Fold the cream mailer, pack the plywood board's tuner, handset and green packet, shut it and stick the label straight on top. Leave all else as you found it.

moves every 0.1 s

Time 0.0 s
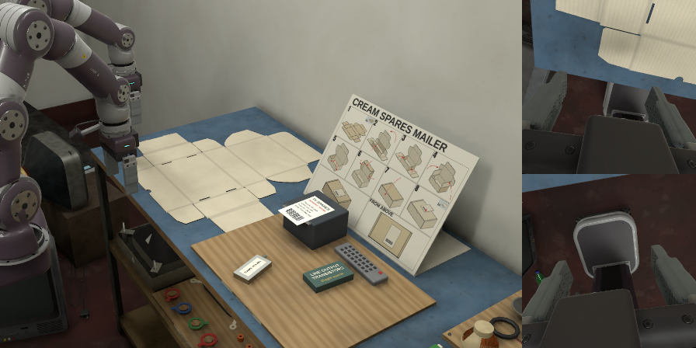C530 R421690563500600500558500418094e394586520 L408690656500600500557500418094e365600613

R500499499 L500499499
R500497499 L500497499
R499493499e500494500 L499492499e500494500
R499486499e501486501 L499486499e500486500
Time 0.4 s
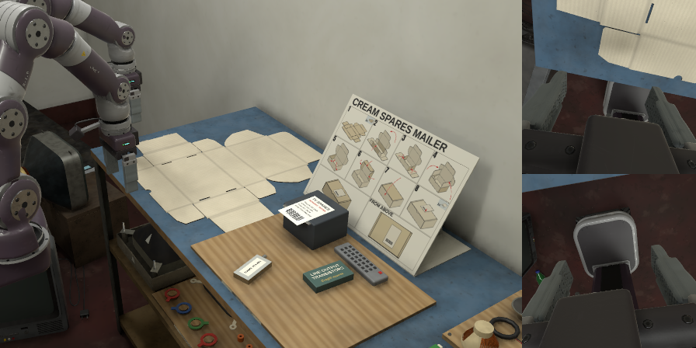C530 R421688563500600500558500418094e394585520 L408688656500600500557500418094e364599613

R499480499e501480501 L499480499e501480501
R500475499e500477500 L500475499e500478500
R500472499e499477498 L500472499e499477499
R499475499e499478499 L499474499e499478499
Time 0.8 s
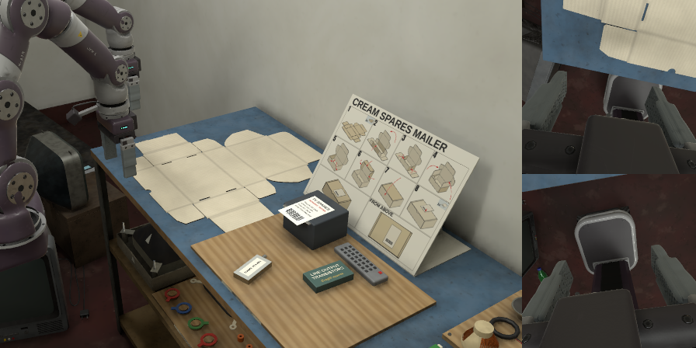C530 R421677563500600500558500418094e394576519 L408678656501600500557500418094e364590613

R499478499e500479500 L499477499e500479500
R500479499e501480501 L500479499e501480500
R500478499e501479500 L500478499e501479500
R500478499e501479501 L500478499e500479500
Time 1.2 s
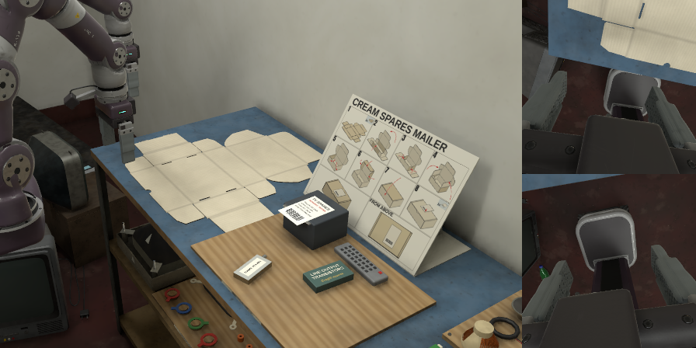C530 R421668563500600500558500418094e394566519 L408668656500600500557500418094e364581613

R499479499e501479501 L499478499e500479500
R499478499e500479501 L499478499e500479500
R499478499e500479500 L499478499e500479500
R500479499e501480501 L500479499e501480500
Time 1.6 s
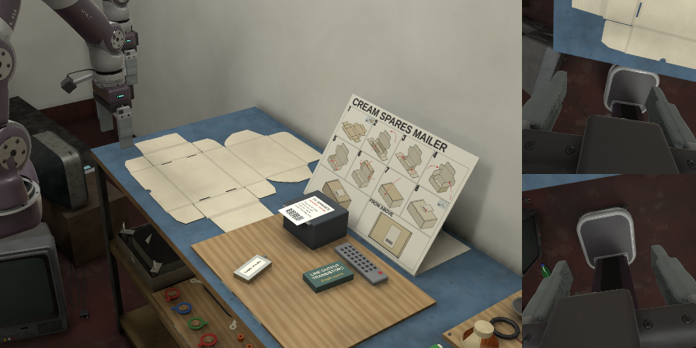C530 R421659563500600500558500418094e394557519 L408660656500600500557500418094e364572613

R500480499e501480501 L500479499e501480500
R500480499e501480502 L500480499e501480501
R499484499e502480504 L499484499e502481502
R499490499e502487503 L499490499e501487501
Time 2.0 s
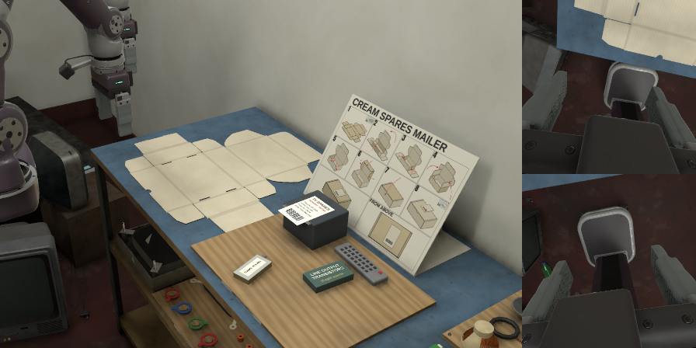C530 R421652563500600500558500418094e394549520 L408652656500600500557500418094e365563613

hold
hold
hold
hold
hold
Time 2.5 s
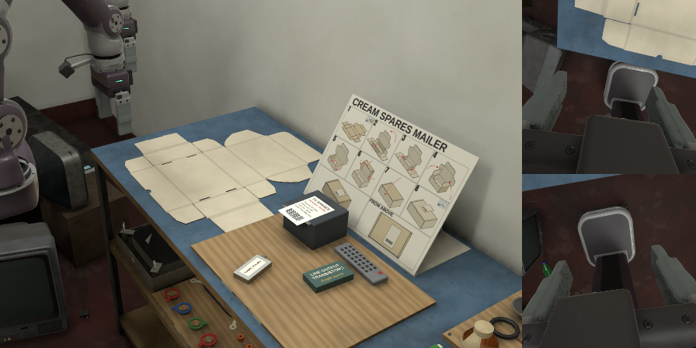C530 R421652563500600500558500418094e394548520 L408652656500600500557500418094e365562613

B502502500
B510508498
B521517496
B532525495
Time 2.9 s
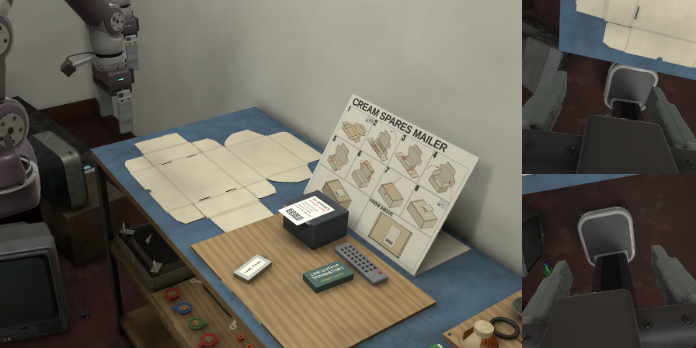C530 R422651566500600500557500418094e396548525 L410651659501600501557501418094e367562618

B540532494
B546537493
B548539492
B546537492
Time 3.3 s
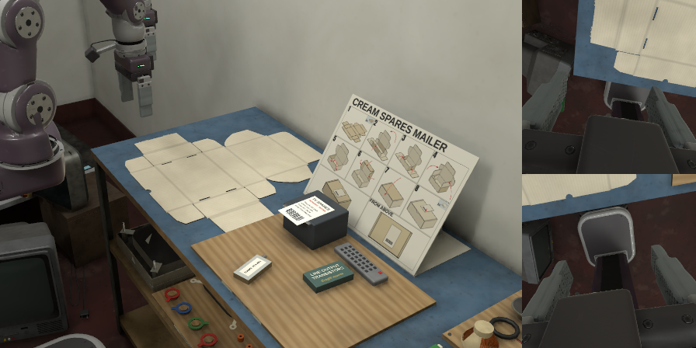C530 R430652589500600500555500417094e402548546 L420652683500600500555500417094e375562640

R499499498 B541533493
B534527495
B524519496
B512509498
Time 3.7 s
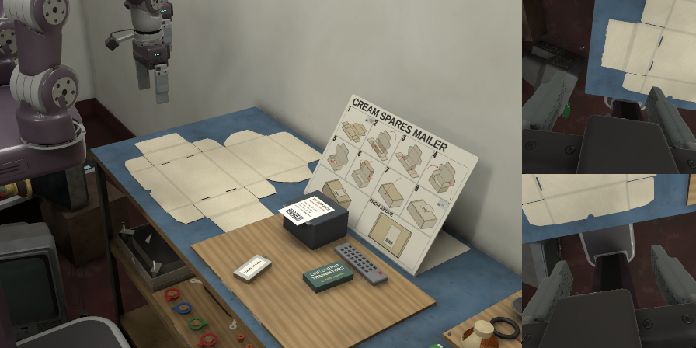C530 R436652606500600499554499416094e407548563 L427653700500600500554500416094e382562657

hold
hold
hold
hold
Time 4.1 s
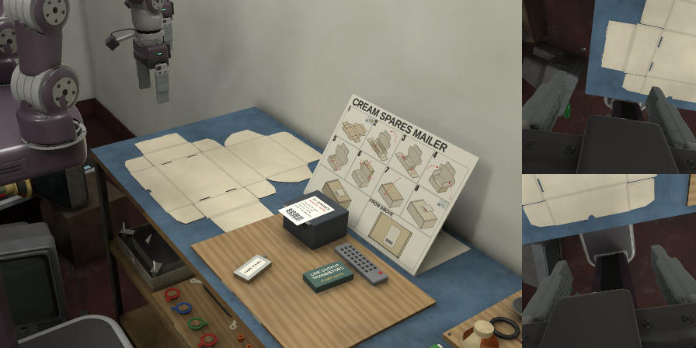C530 R436652605500600500554500416094e408548564 L427651699501600501554500416094e382562658

hold
hold
L499498498
hold
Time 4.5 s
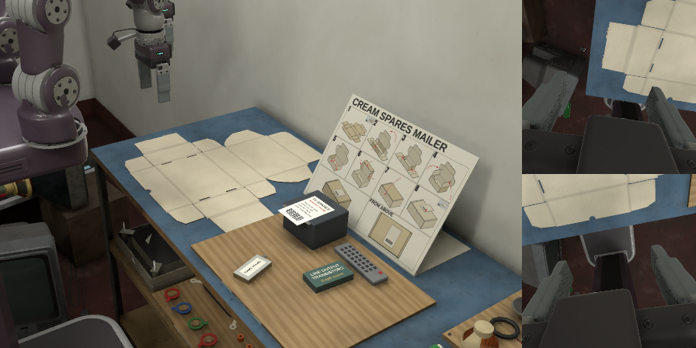C530 R436652607500600500554500416094e408548564 L428652700500600500554500416094e382562659

hold
hold
R519515502500500500460 L512521495499500500460
R539530504501500501460 L524543491499500499460
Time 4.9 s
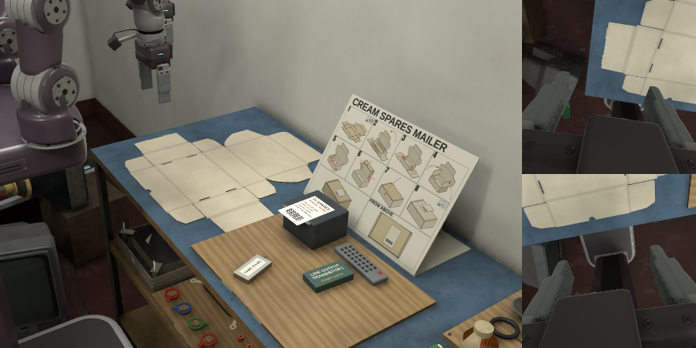C530 R439654607500600500554500416077e410549566 L429655699501600500554500416073e384564659

R549538505501500501469 L531554489499500499472
R550537505502500500500 L532553489499500499500
R548536504 L529553488499500499500
R547536504502500499500 L527553488499500498500
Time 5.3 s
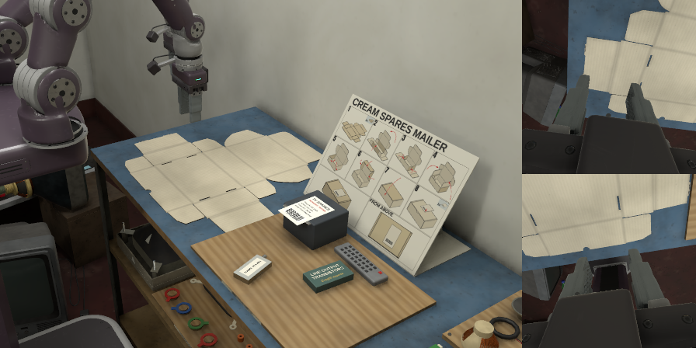C530 R460670609497600501554502416046e428561576 L443678695501600498554498416045e397579663

R546536504 L525554489499500498500
R547537505502500499500 L524556490499500498500
R547538505 L522557491499500498500
R546539505502500500500 L519558492499499498500
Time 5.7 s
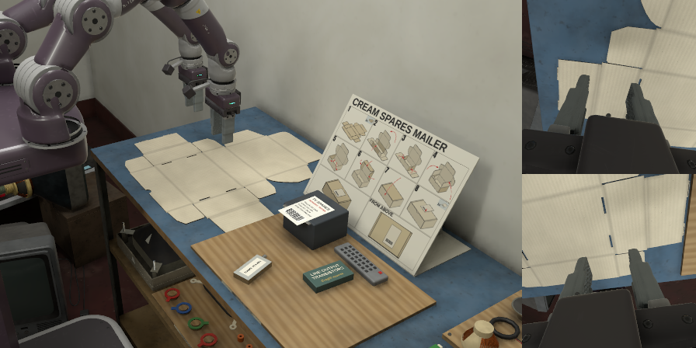C530 R479686611497600503554504416046e444577581 L453701691502600495554495416045e407600664

R544541504 L513559494499499498500
R541543504502500499500 L508556496499500497500
R537546504 L503536498
R532549503502500499500
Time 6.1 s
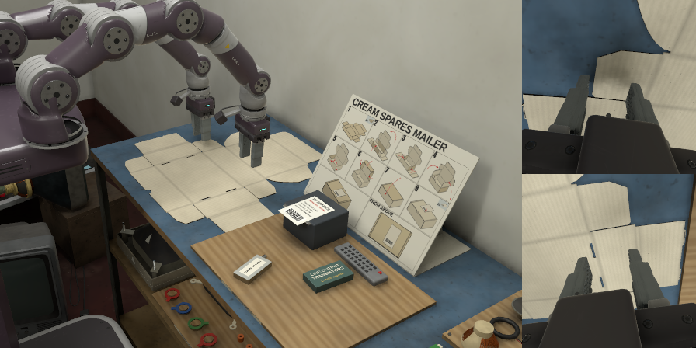C530 R495701613495600504554506416046e456599583 L457722689503600493554493416045e409621664

R523554502 L499500500500500499500
R514554501502500499500
R506535500
hold
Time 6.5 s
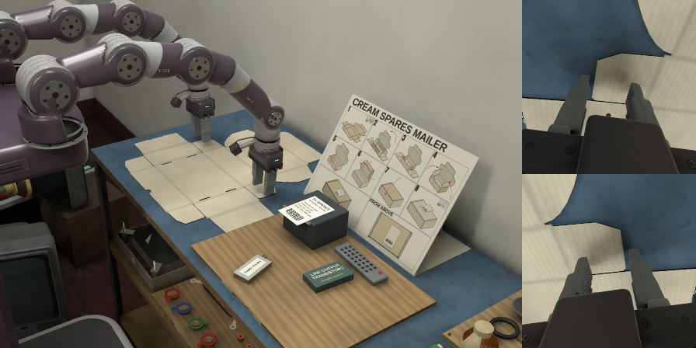C530 R504724613495600506554508416046e461623583 L457723689504600493554492416045e409621665

hold
hold
hold
hold
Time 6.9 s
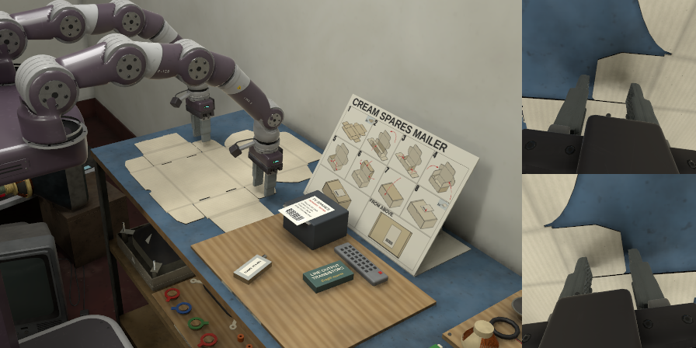C530 R504724614496600507554508416046e461622583 L457723689504600493554492416045e409621665

hold
L499498499
hold
hold
hold
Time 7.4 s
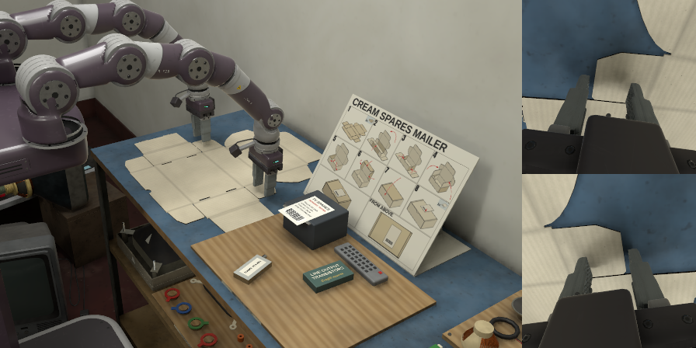C530 R504724614496600507554508416046e461622583 L457723689504600493554492416045e409621665

R500504500 L498505499
R500509500 L498511499
R500509500 L498511499
R500507500 L499507499
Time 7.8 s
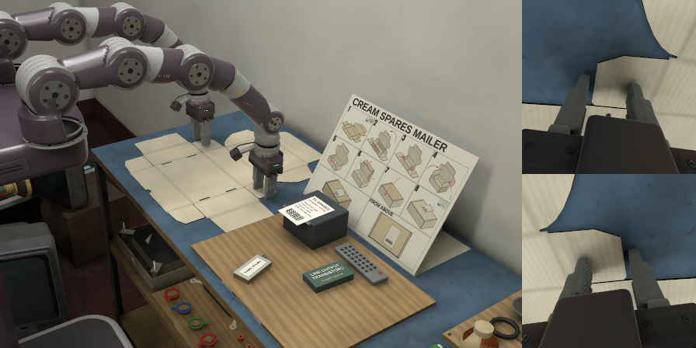C530 R505727614496600506554508416045e461626583 L457727689504600493554492416045e409624665

L499503499
hold
hold
R496502504 L503501494
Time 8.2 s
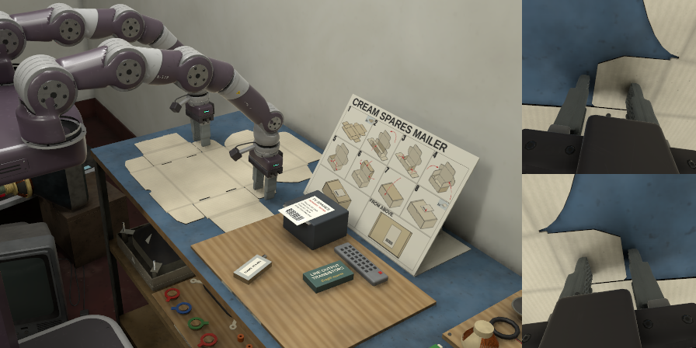C530 R505727614496600506554507416045e461627583 L457727689505600494554492416045e409625664

R492501508 L505500491
R490500511 L502500495
R490500512 L496500503
R488500515 L494500507
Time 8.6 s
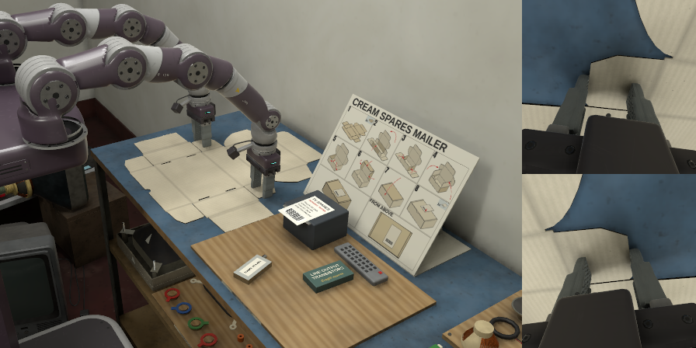C530 R503727616497600505554506416048e459626585 L457727688504600495554494416047e410625664

R488499515 L494499507
R491495511 L497495503
R494489508 L500489498
R494482507 L502482493
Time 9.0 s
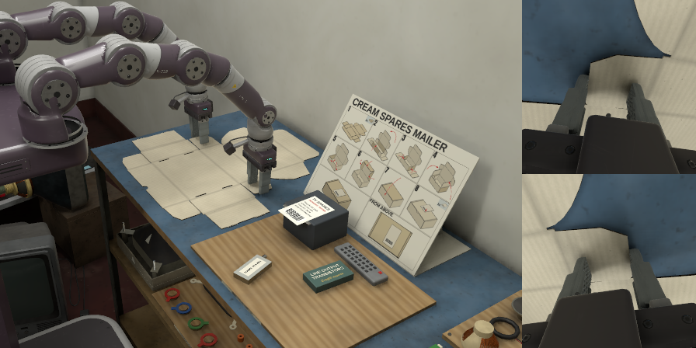C530 R501725620497600505554506416048e458623587 L455725692504600495554493416047e409623666

R494481506 L503481491
R497492501 L500492496
R501507495 L496507503
R503516493 L495516505
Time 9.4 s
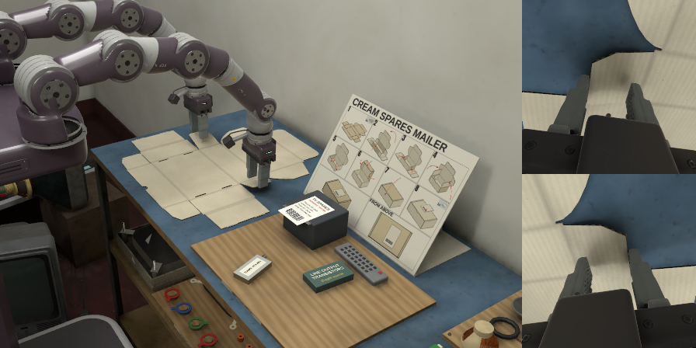C530 R500722620496600506554507416046e458621587 L455722692504600494554493416045e408620666

R503516495 L497516504
R498510501 L500510498
R494502506 L503502492
R494494506 L503494492
